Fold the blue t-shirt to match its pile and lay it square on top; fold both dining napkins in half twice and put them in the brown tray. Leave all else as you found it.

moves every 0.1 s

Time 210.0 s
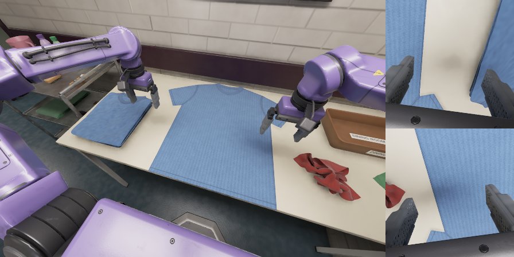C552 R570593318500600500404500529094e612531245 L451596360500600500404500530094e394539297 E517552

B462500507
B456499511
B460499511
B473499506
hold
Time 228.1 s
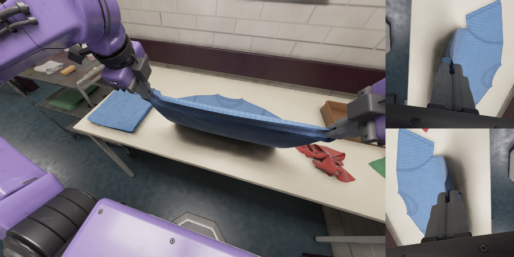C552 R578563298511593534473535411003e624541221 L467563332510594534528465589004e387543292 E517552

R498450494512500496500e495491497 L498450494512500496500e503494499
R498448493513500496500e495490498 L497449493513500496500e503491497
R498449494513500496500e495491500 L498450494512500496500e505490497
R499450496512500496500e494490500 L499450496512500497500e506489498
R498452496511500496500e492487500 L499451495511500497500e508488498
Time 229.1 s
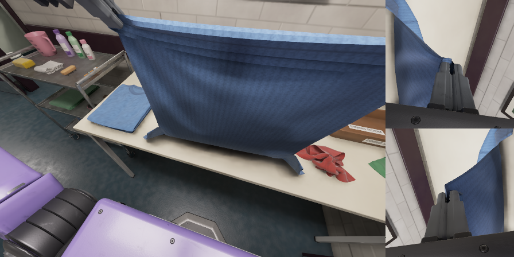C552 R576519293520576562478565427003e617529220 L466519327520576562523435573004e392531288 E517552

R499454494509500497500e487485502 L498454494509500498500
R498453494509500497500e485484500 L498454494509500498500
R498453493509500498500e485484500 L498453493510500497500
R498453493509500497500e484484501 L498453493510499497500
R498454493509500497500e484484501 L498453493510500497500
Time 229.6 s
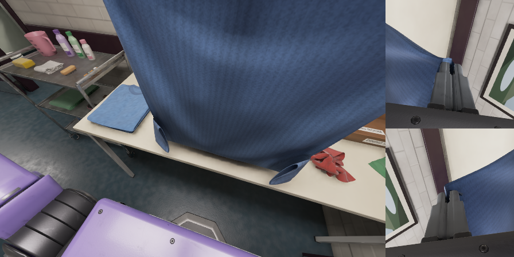C552 R575495290522565573481576438003e610522221 L465495324523565573519424562004e398523284 E517552

R498454493510500497500e483485502 L498454493509500497500
R497453493510500497500e482485502 L497454493509500497500
R498456493509500497500e482486503 L497456492509500497500
R498470495506500498500e487490503 L498470495507500498500
hold
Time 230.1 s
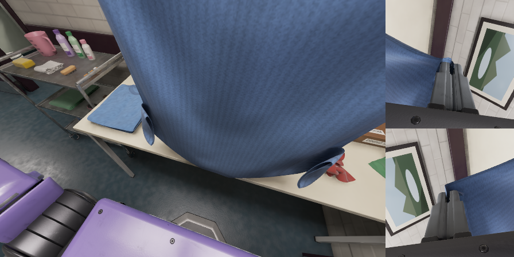C552 R574475287525554580485584448003e602515222 L464475321525554580516416551004e405516281 E517552

R500497500
L501500501
L500500500
hold
hold
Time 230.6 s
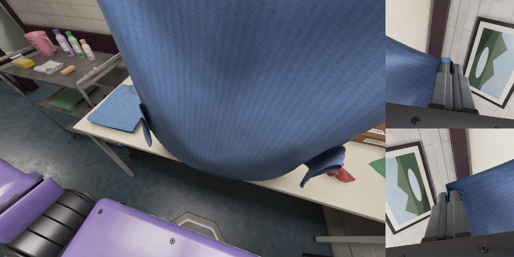C552 R574474287525553581485585449003e602515222 L464474321525553581516415551004e405516281 E517552

R500500499
R500500499 L500499499
L500499499
R500499499
hold
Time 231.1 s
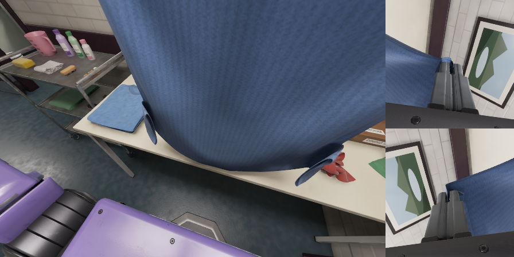C552 R574474287525553581485585449003e602515222 L464474321525553581516415551004e405516281 E517552

hold
hold
hold
hold
hold
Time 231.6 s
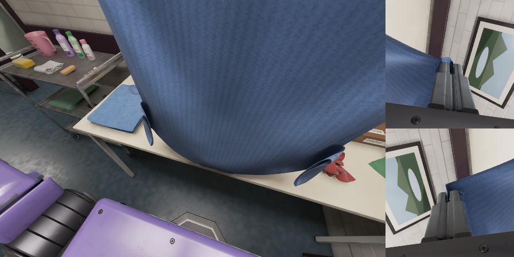C552 R574474287525553581485585449003e602515222 L464474321525553581516415551004e405516281 E517552

hold
hold
hold
hold
hold
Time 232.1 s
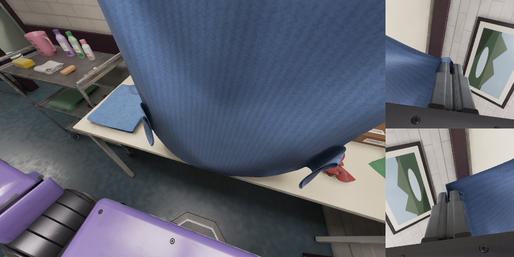C552 R574474287525553581485585449003e602515222 L464474321525553581516415551004e405516281 E517552

hold
hold
hold
hold
hold
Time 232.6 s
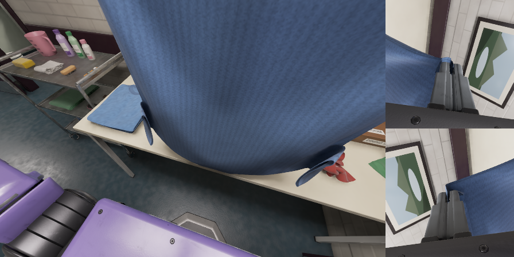C552 R574474287525553581485585449003e602515222 L464474321525553581516415551004e405516281 E517552

hold
hold
hold
hold
hold
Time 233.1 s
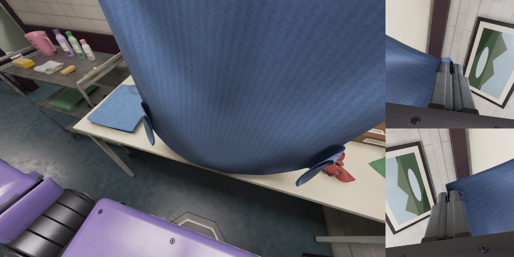C552 R574474287525553581485585449003e602515222 L464474321525553581516415551004e405516281 E517552

hold
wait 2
R499493496502500499500 L498493496501500500500
R498486493503500499500 L497486493503500499500
R497481490504500499500 L497481490504500499500
R496481489504500499500 L497481489504499499500
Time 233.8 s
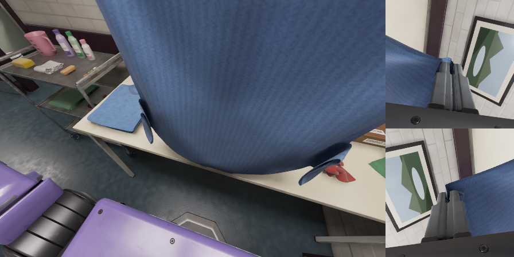C552 R573470285525551582485586451003e600514221 L463470319526551582515414549004e407515279 E517552

R496481489504501499500 L497481489504499499500
R497482490504501499500 L497482491504500499500
R498488494 L498488494503500499500
R499494497
hold
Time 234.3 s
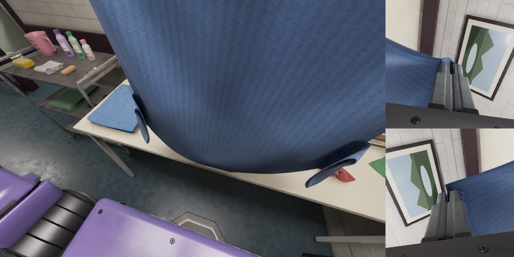C552 R572464281526547584486588455003e596511220 L462464315526547585514412545004e409512276 E517552

hold
hold
hold
hold
hold
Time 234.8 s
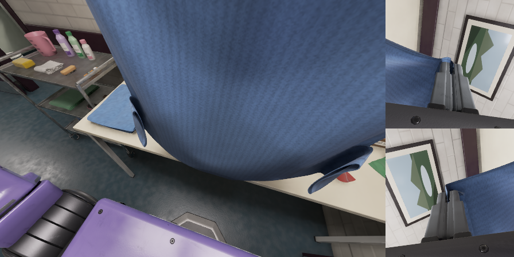C552 R572464281526547584486588455003e596511220 L462464315526547585514412545004e409512276 E517552

hold
L500499500
hold
hold
hold
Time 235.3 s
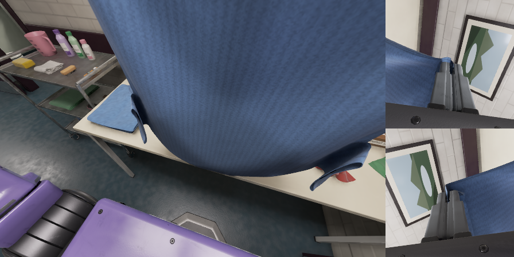C552 R572464281526547584486588455003e596511220 L462464315526547585514412545004e409512276 E517552

hold
hold
hold
hold
hold
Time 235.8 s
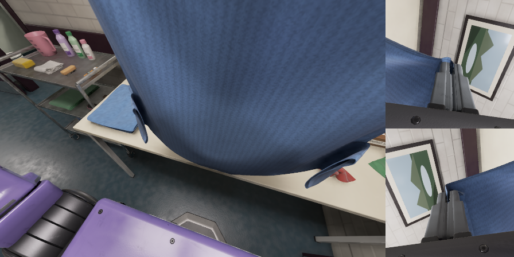C552 R572464281526547584486588455003e596511220 L462464315526547585514412545004e409512276 E517552

hold
hold
hold
hold
hold
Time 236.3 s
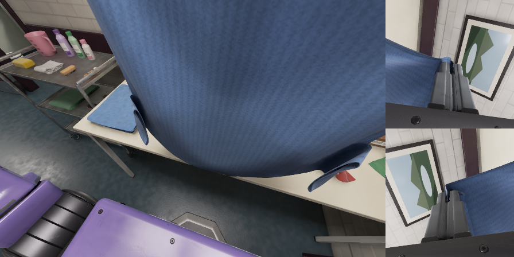C552 R572464281526547584486588455003e596511220 L462464315526547585514412545004e409512276 E517552

hold
hold
hold
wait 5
R500511500 L500512500500500500500e492506506
R500523501499500500500 L500523500499500500500e484512509
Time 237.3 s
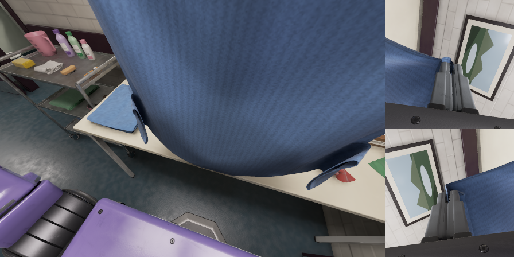C552 R572465281526547584486588455003e597512220 L462465315526547585514412545004e409513277 E517552

R501532502 L500532502
R501533503e522516498 L501532503498500500500
R502532503498500501500e521516499 L501532504
R502531503e519515500 L501532504498500501500e485516511
R502531505 L501532506498500501500e488517515
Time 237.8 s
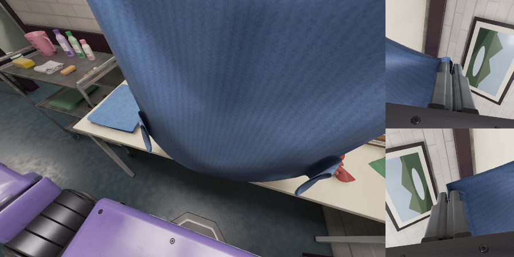C552 R573480282526549583486587454003e607519219 L462480317526548584514412546004e399521281 E517552

R502531507498500500500 L502531507e490517514
R504531512497500500500 L504530513498500501500e491516513
R506529518497499501500 L505529518497500501500e493514513
R508526525497500501500 L508526525497500501500
R510522530497500501500 L509522529497500501500
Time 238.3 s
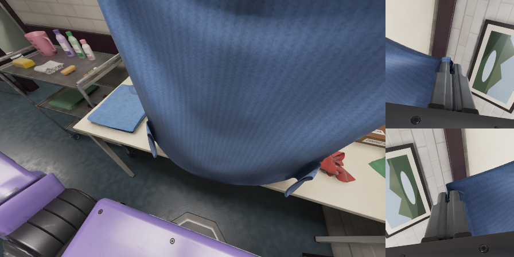C552 R575493289525552582485586451003e614526221 L464493323525552582515414549004e396528288 E517552

R510519533 L510518532
R510516533498500501500 L510516533498500500500
R510515532 L510515533498500500500
R510514532498500501500 L510515533498500500500
R511515533e504510519 L510516533498500501500
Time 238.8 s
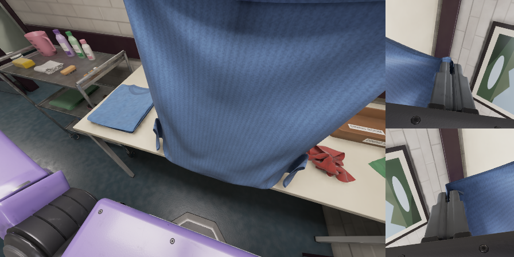C552 R579501304525555580484583447003e616529228 L469501338524555580516417553004e397532295 E517552

R511516533498500500500e504510520 L510517533
R510519533498500500500 L510519533498500501500
R510521532 L510520533
R510524532499500501500 L510523532498500500500
R510526532498500501500 L510526532
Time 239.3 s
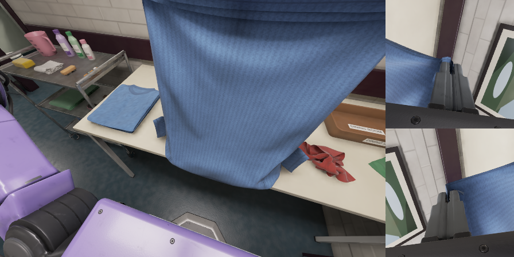C552 R584509318525558578484582445003e618534235 L473509352524558578517418555004e400536301 E517552

R510528533 L510528532498500500500e504515515
R510529533498500500500 L509529533498500501500
R510530532e504516515 L509530532
R510530531498500501500e504516515 L509530531499500501500
R510530530 L510530530499500500500
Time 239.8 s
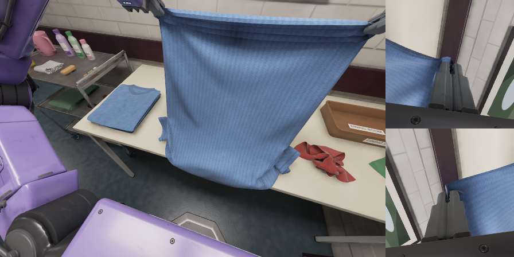C552 R589524335524561576482579442003e620541242 L478524369523561576518420558004e402542308 E517552

R510530530498500501500 L510530531498500500500
R509531530 L509531531498500501500
R509531530498500500500 L509531531498500501500
R510531530 L509531530e508514512
R510531530498500500500 L509531530499500500500
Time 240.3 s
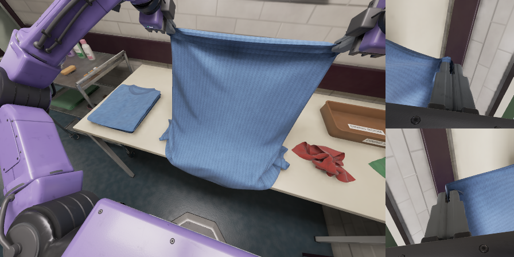C552 R593537348523563574482577439003e620546248 L483537382523563574519423560004e405547313 E517552

R510531531498500501500e498515516 L509531530498500500500
R509531531 L510531531
R510531530499500501500 L510531531498500501500
R510531530498500500500 L509531531498500501500
R510531530498500500500 L509530530
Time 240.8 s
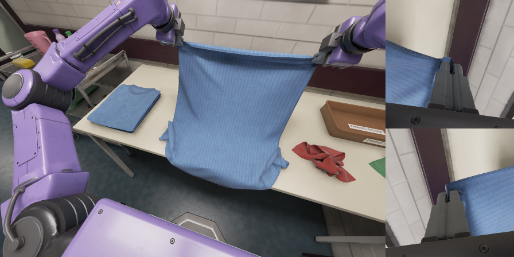C552 R598553363522566572481575437003e619552255 L487553398522566572520425563004e411552318 E517552

R509530530498500500500e493512518 L509531530498500500500e515513511
R509531530498500501500e492514518 L509531530e517512512
R509531530 L509531530498500500500e518513511
R510532530498500501500 L509532529499500501500
R510532529 L509531529498500501500
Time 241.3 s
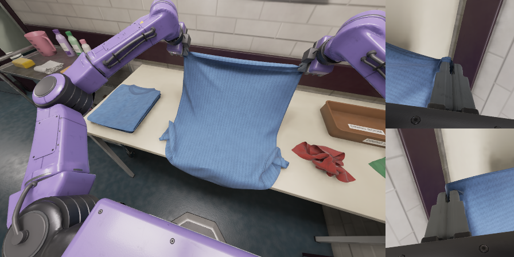C552 R602568378521569569480572434003e615557264 L492568412522569569520428566004e419558323 E517552

R509531529498500500500 L509531529
R509530527 L508530528498500500500
R506520519499500500500 L506520519
hold
hold
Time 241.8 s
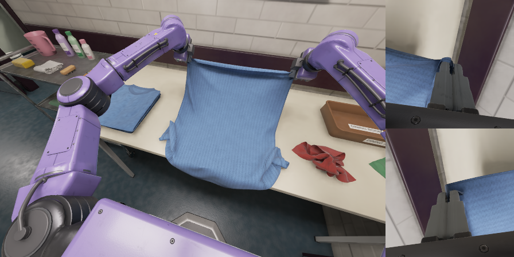C552 R606580388521571567480571432003e609561270 L495580422521571567521429568004e427561325 E517552

hold
L499499499
hold
hold
R500499501 L501500500
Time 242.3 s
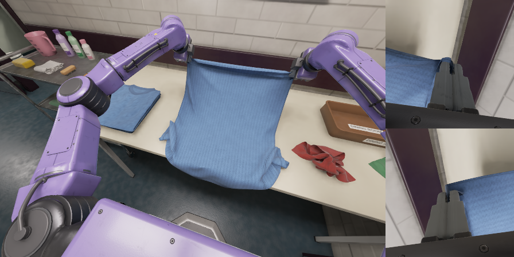C552 R605579388521571568480571432003e609561270 L495579422521571568521429568004e427561326 E517552

R500499501 L501500501
hold
hold
hold
hold
hold
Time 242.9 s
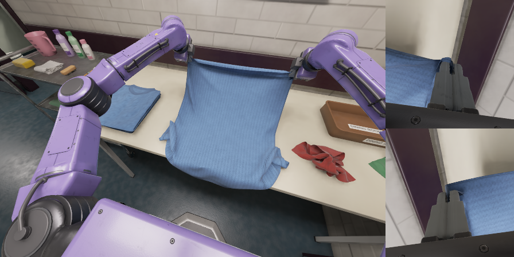C552 R605579388521571568480571432003e609561271 L495580423521571568521429567004e428561326 E517552

hold
R501514501e502509500 L500514501e499509502
R501529502e504514499 L500529502
R501540502e505518500 L501540503
R501541503e504517500 L501541503
R502540502 L501540502
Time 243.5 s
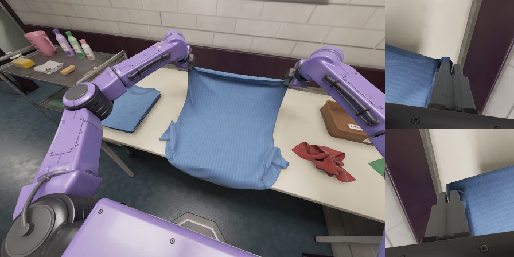C552 R606591389521571568480571432003e611566271 L496592423521571568521429568004e426566326 E517552

R501538501 L500537501
R501526500 L500525501
R500512500 L500511501
L500502500
hold
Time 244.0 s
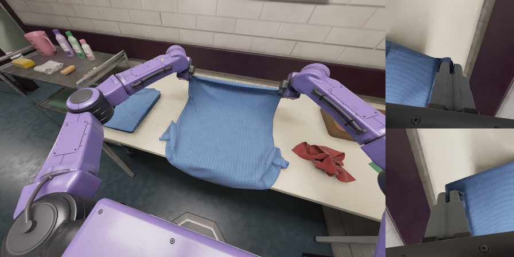C552 R606602390521570568480571432003e611570270 L496602424521571568521429567004e426570327 E517552

hold
hold
hold
L500499499
hold
hold
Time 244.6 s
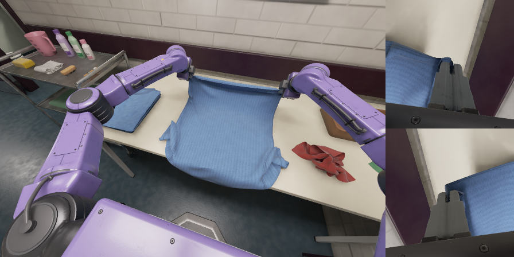C552 R606602390521570568480571432003e611570270 L496602424521571568521429567004e426570327 E517552

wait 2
B502500500
B511500500
B525500500
B540500500
L501504505499500501500 B551500499
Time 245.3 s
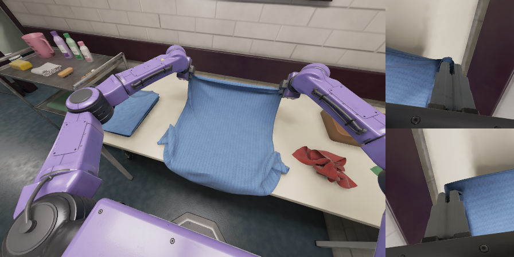C552 R606601390521570568480571433003e612570272 L496601424521570568520429567004e426570328 E517552

L501503503 B559500499
B562500499
B561500499
B556500499
B547500500
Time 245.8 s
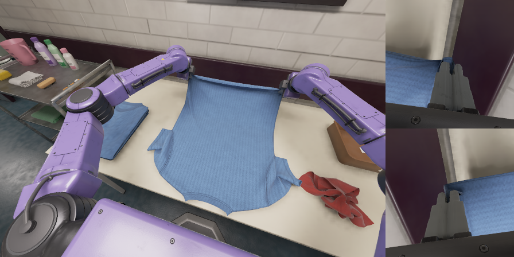C552 R606602390521571568480571432003e611570270 L496602424521571567521430568004e426570326 E517552

B535500500
B520500500
hold
hold
hold
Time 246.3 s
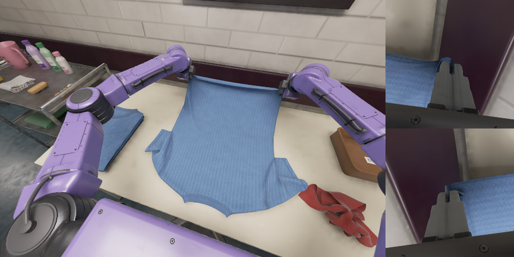C552 R606602390521571568480571432003e611570270 L496602424521571567521430568004e426570326 E517552

hold
hold
hold
hold
hold
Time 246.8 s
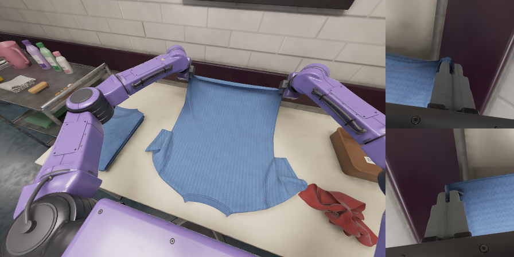C552 R606602390521571568480571432003e611570270 L496602424521571567521429568004e426570327 E517552

hold
hold
hold
hold
R502508506501500500500 L502508505501500500500
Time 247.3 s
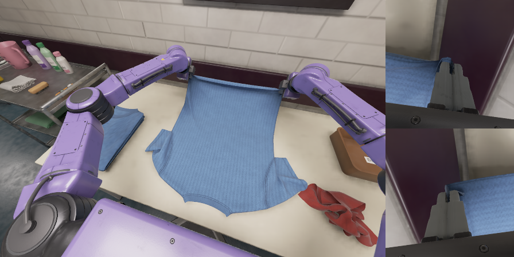C552 R606602390521571568480571432003e611570270 L496602424521571567521429568004e426570327 E517552

R504517512503500499500 L503517512503500499500
R505525517504500499500 L505525516504500499500
R505525517504500499500 L505525517505500499500
R504525516504500499500 L505525515504500499500
R505524514504500499500 L504524514504500499500
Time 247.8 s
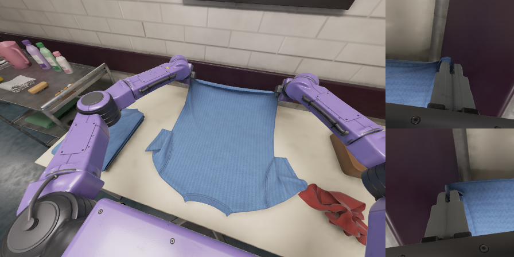C552 R608611396522567571481574436003e608574274 L498612430522567571520426564004e430574328 E517552

R504525514504500499500e490516508 L504525513504500498500e512516501
R505525514504500499500 L504526514504500499500
R504526513503500499500 L504527513504499499500
R504526513503500499500 L504526513
R504526512503500499500 L503526512503500499500
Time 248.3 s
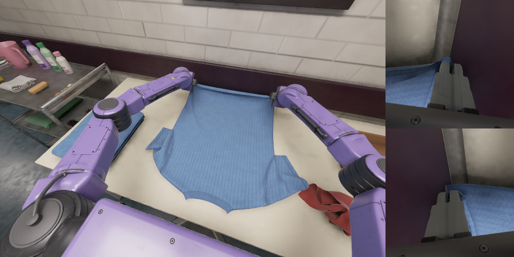C552 R610624403523563575482578440003e602581278 L500624437522563575518422560004e438580328 E517552

R503525511503500499500 L503524511503500499500
R503517507 L502517507
hold
R501504502500500500500
hold
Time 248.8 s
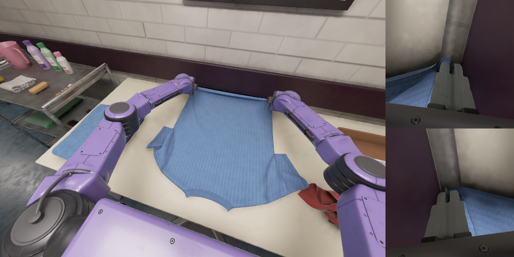C552 R611630406524560576483580442003e598584281 L501630440523560576518420558004e443584329 E517552

L500501502
hold
hold
hold
R500502502500500501532 L500501501500500500532
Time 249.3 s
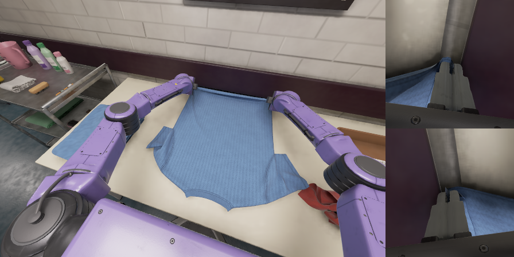C552 R611630406524560576483580443003e598584281 L501630440523560576518420558004e443584329 E517552

hold
hold
R500502502
hold
hold
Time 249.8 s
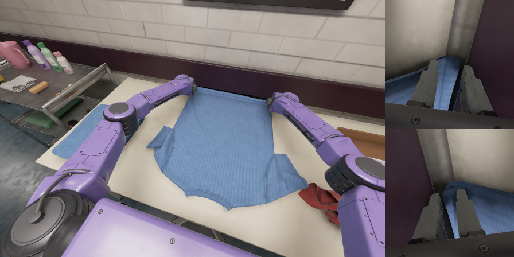C552 R610632405524561575482579441027e598584281 L500632439523562575519421559032e442584329 E517552

hold
hold
hold
hold
hold
hold
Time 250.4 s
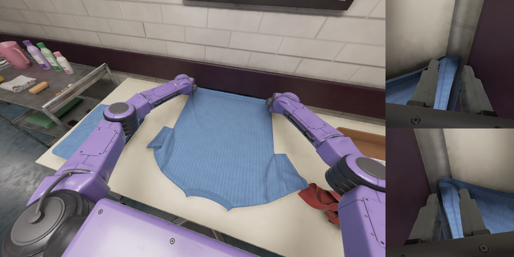C552 R611632404523562575482578441028e599584281 L500632439523562575519421559031e442584329 E517552

hold
hold
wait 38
R500484500 L499487497
R497475490e524491484 L496478488e469491499
R494466482502499499500 L494470479501500499500e462488498
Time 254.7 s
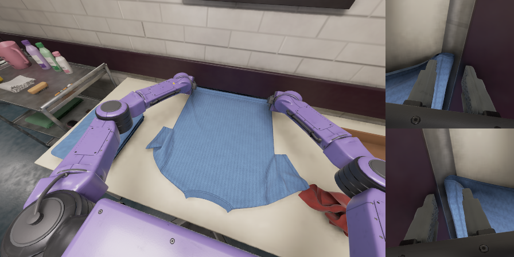C552 R610629402523562575481579441035e602582277 L499629436523561576518421558036e437582327 E517552

R492468475500499500500 L492471473499500500500e465489496
R492471475497500501500 L492471474497500501500
R493473476495500502500 L493474476495500501500
R493472477494500502500 L494473478494500502500
R493471476494500501500 L493472477494500502500
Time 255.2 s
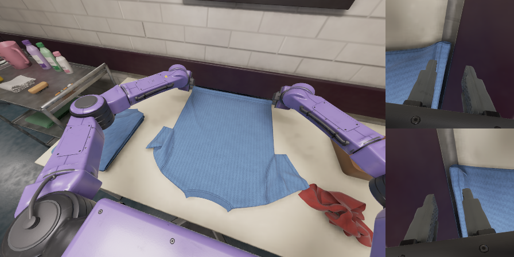C552 R606615391522566572480575437035e612576270 L496615424522566572519425563036e424576326 E517552

R492469477494500502500 L493470477494500502500
R493471479494500502500 L494472479494500502500e488489496
R496480486e505491494 L496480486495500501500e494492498
R498491493e502497498
Re501503499
